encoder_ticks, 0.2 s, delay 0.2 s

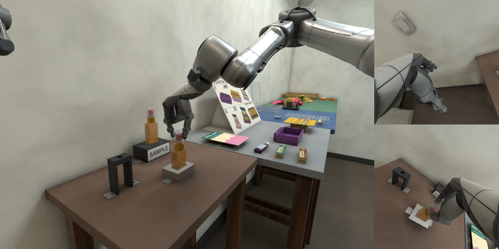R joints 110 86 -117 134 59 -67 102, 583 -343 128, -2 0 -100, 91 -41 -2, 12, tips 15 30 134, 16 67 135, 7 49 68, -11 46 60. L joints 97 44 -58 99 70 -97 72, 690 53 319, 0 0 -100, -100 0 0, 104, tips 9 10 133, 25 -112 135, 6 -113 135, -11 -113 131. Torso joints 578. Camera 446 204 292, 19 -95 -24, -98 -20 1
3304,3025,718,3567,2716,1288,3207,12,15,30,134,16,67,135,7,49,68,-11,46,60,3149,2545,1384,3176,2847,947,2871,104,9,10,133,25,-112,135,6,-113,135,-11,-113,131,578

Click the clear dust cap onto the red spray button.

3297,3027,717,3577,2689,1284,3224,0,17,46,129,20,50,130,7,49,67,-11,46,60,3149,2545,1384,3175,2847,947,2871,104,9,10,133,25,-112,135,6,-113,135,-11,-113,131,578
